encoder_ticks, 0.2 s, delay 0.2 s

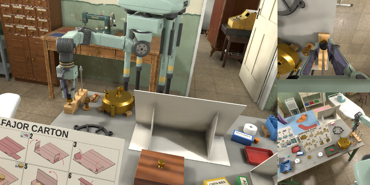R joints 60 99 -83 87 -81 98 14, 763 -156 905, 0 0 -100, 24 -97 0, 23. Torso joints 617. Base. Camera 1593 509 1485, -83 -30 -47, -38 92 7
2735,3178,1105,3037,1125,3159,2206,23,617,0,0,2048

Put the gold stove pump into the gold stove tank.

2730,3217,1143,3022,1162,3200,2156,13,617,0,0,2048
